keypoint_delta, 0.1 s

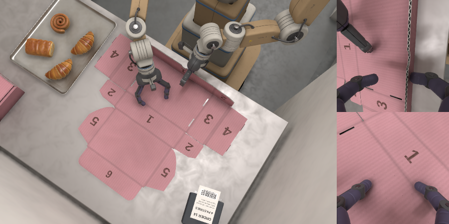R -61 1341 345, 16 84 -52, -96 0 -28, 74, tips 0 -45 146, 0 45 146. L 62 1290 413, -28 91 -29, 50 40 77, 47, tips 0 34 130, 0 -30 130. Base. Camera 1360, -1 98 22, 100 1 0

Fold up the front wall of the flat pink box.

R501509504479502498519501509t500505500i500488500 L508508459497498494504503506t500492498i500500500 B500500500
